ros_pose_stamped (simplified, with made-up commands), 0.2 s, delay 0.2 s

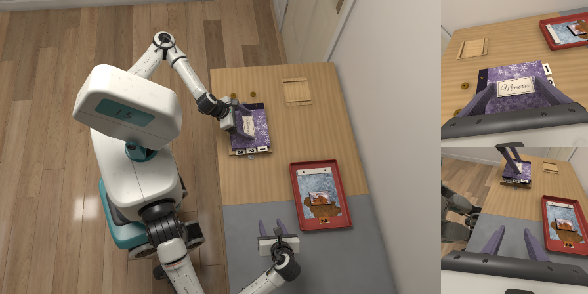R 397 -301 908, 19 64 -74, 96 -29 0, 54. L 502 116 865, 64 -20 -74, -30 -95 0, 116. Base. Camera 108 -504 2193, 17 39 -91, 93 -37 1
right_pose: {position: {x: 0.3966, y: -0.3007, z: 0.9083}, orientation: {x: -0.750, y: -0.557, z: -0.287, w: 0.214}}
right_gripper: {position: 0.0539}
left_pose: {position: {x: 0.5021, y: 0.1162, z: 0.8648}, orientation: {x: 0.923, y: -0.141, z: 0.355, w: 0.053}}
left_gripper: {position: 0.1161}
base: {forward: 0.0000, left: 0.0000, turn_left: 0.000}

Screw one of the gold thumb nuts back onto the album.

right_pose: {position: {x: 0.3967, y: -0.3008, z: 0.9083}, orientation: {x: -0.750, y: -0.557, z: -0.287, w: 0.214}}
left_pose: {position: {x: 0.5166, y: 0.1400, z: 0.8904}, orientation: {x: 0.949, y: -0.062, z: 0.302, w: 0.070}}
left_gripper: {position: 0.0761}
